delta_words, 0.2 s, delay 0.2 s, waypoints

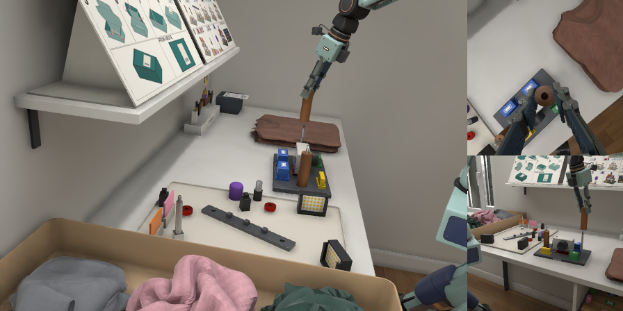R 267 273 1245, -27 94 21, 59 -1 81, 28. Base. Camera 530, 3 38 92, 100 -9 0

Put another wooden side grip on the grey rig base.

R right 3 down 7 near 2 close 8 B500501500
